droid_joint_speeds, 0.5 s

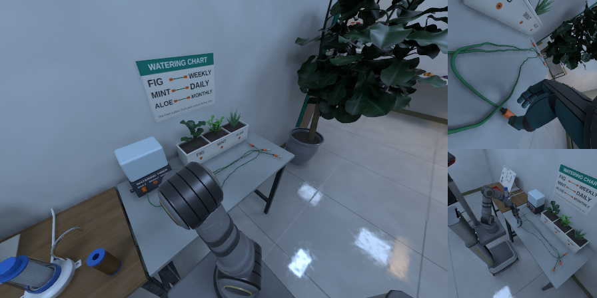R joints -37 17 -35 133 -42 48 114, 346 -94 45, -18 -5 -98, 15 -99 3, 28, tips 13 19 104, 17 60 105, 3 60 105. Torso joints 525. Base. Camera 4 103 688, 59 -50 -63, -65 -76 0

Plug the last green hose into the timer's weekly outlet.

[0.01, 0.17, 0.00, 0.07, -0.15, -0.26, 0.10, 0.65, 0.000, 0.000, 0.000, 0.000, 0.000, 0.000, 0.000, 0.000, 0.000, 0.000, 0.000, 0.000, 0.000]
